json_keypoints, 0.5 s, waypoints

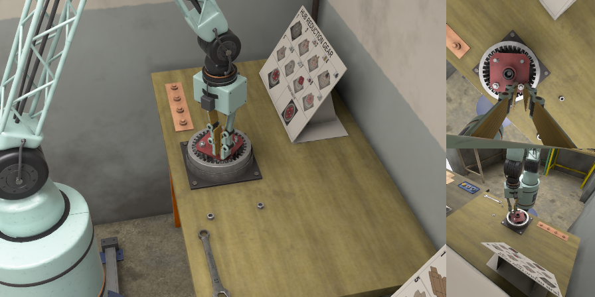R 150 -521 896, 0 0 -100, -77 -63 0, 16. Camera -1043 -289 1938, 74 -15 -65, -21 -98 -1
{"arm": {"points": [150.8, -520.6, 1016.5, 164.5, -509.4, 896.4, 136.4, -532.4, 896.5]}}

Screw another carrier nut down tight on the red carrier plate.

{"arm": {"points": [155.2, -519.8, 1016.5, 169.2, -520.4, 896.4, 140.3, -519.1, 896.5]}}
